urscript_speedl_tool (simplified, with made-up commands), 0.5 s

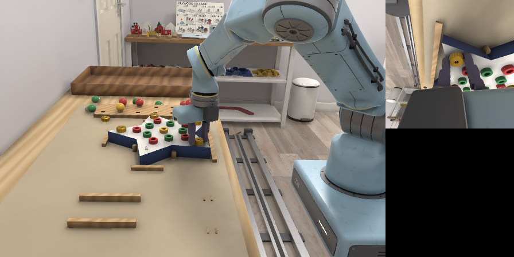R 37 359 809, 0 100 1, -88 0 -48, 25. Base. Camera 1181, 1 38 92, 100 -3 0

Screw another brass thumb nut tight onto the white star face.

speedl(in_tool([0.001, -0.004, -0.012, 0.00, 0.01, 0.01]), a=5)
rq_move(144)
set_base([0.000, 0.000, 0.000])
